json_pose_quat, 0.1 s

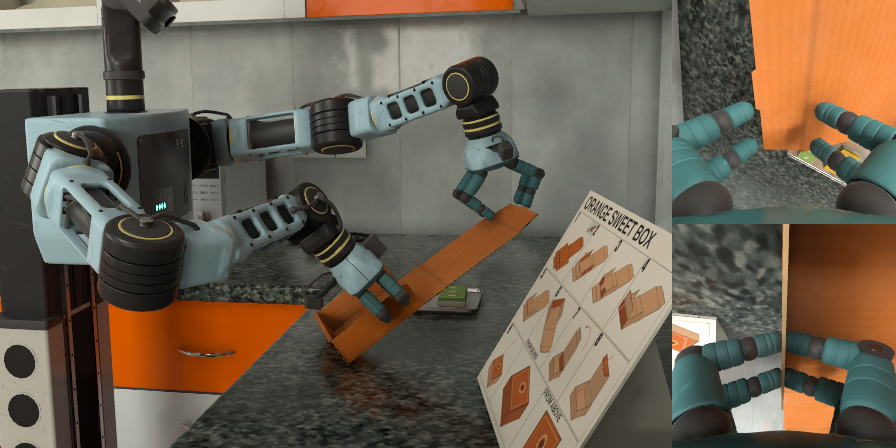R 515 -71 930, 62 26 -74, -41 91 -2, 0, tips 19 -6 106, 19 5 106, -19 4 107, -19 -7 107. L 656 113 1058, 25 11 -96, -89 -37 -27, 47, tips 19 32 116, 19 -32 115, -19 -32 115, -19 32 115. Base. Camera 723 -1338 1283, -23 96 -16, 97 23 -2
{"right": {"position": [0.515, -0.071, 0.930], "rotation": [0.352, -0.200, 0.912, 0.067], "gripper": 0.000, "thumb": [0.019, -0.006, 0.106], "index": [0.019, 0.005, 0.106], "middle": [-0.019, 0.004, 0.107], "ring": [-0.019, -0.007, 0.107]}, "left": {"position": [0.656, 0.113, 1.058], "rotation": [0.115, -0.825, 0.549, -0.075], "gripper": 0.047, "thumb": [0.019, 0.032, 0.116], "index": [0.019, -0.032, 0.115], "middle": [-0.019, -0.032, 0.115], "ring": [-0.019, 0.032, 0.115]}, "base": [0.000, 0.000, 0.000]}

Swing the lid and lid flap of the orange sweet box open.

{"right": {"position": [0.515, -0.072, 0.929], "rotation": [0.352, -0.200, 0.912, 0.068], "thumb": [0.019, 0.003, 0.100], "index": [0.019, -0.012, 0.089], "middle": [-0.019, -0.012, 0.088], "ring": [-0.019, 0.010, 0.093]}, "left": {"position": [0.655, 0.108, 1.041], "rotation": [0.107, -0.823, 0.553, -0.070], "thumb": [0.019, 0.032, 0.115]}}
